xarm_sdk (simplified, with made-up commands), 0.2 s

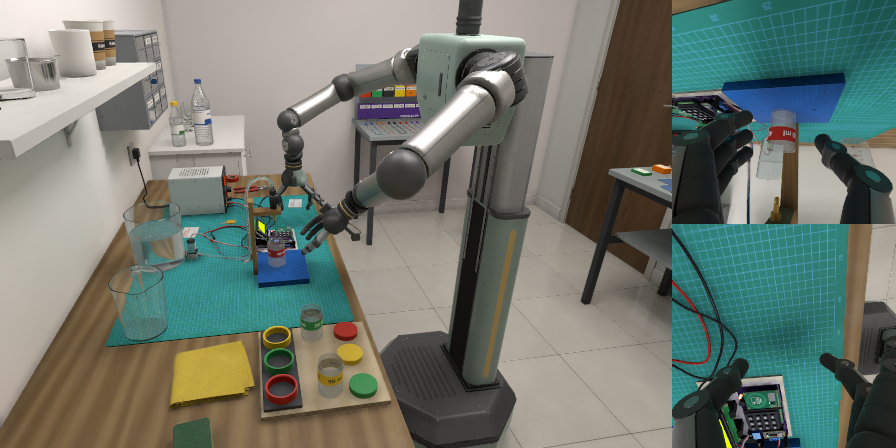R 503 -312 68, 0 0 -100, -100 4 0, 80, tips 0 -49 145, 23 102 130, 0 48 147, -23 103 129. L 492 36 95, 69 -18 -70, 24 97 -1, 69, tips 0 44 145, 23 -42 146, 0 -43 147, -23 -43 146. Base. Camera 613 1211 710, -15 -89 -42, -99 17 1
right.set_servo_cartesian([503.1, -311.9, 68.0, -179.8, -0.2, -92.5])
right.set_gripper_position(538)
right.move_thumb(0.0, -49.4, 144.9)
right.move_index(23.0, 102.1, 129.5)
right.move_middle(0.0, 48.0, 146.9)
right.move_ring(-23.0, 102.6, 129.1)
left.set_servo_cartesian([491.7, 36.2, 95.0, -179.5, 45.3, 166.4])
left.set_gripper_position(465)
left.move_thumb(0.0, 44.0, 145.0)
left.move_index(23.0, -42.4, 146.4)
left.move_middle(0.0, -42.8, 146.6)
left.move_ring(-23.0, -42.7, 146.3)
base.move(0.0, 0.0, 0.0)

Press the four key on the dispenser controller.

right.set_servo_cartesian([508.8, -254.9, 71.9, -180.1, 0.3, -91.5])
right.set_gripper_position(539)
right.move_thumb(0.0, -49.5, 144.8)
right.move_index(23.0, 102.4, 129.2)
right.move_middle(0.0, 48.2, 146.9)
right.move_ring(-23.0, 103.4, 129.1)
left.set_servo_cartesian([491.8, 36.3, 94.8, -179.4, 45.3, 166.5])
left.set_gripper_position(467)
left.move_thumb(0.0, 44.1, 145.0)
left.move_index(23.0, -41.9, 146.3)
left.move_middle(0.0, -43.2, 147.0)
left.move_ring(-23.0, -42.5, 146.3)
base.move(0.0, 0.1, 0.0)
